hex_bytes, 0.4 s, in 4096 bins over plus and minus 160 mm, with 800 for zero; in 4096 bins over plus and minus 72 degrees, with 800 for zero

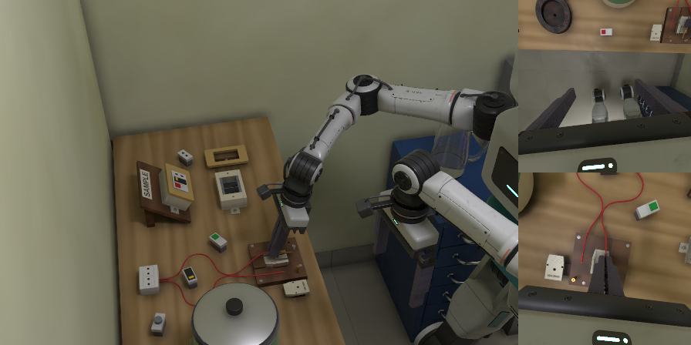R 11 1215 1087, -27 96 -6, -22 0 98, 3. L 243 990 821, 0 100 0, -35 0 94, 128. Camera 1259, -1 66 75, 100 2 0

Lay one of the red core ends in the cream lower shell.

7F37FE82D7FA800813DC1800800800800800800000
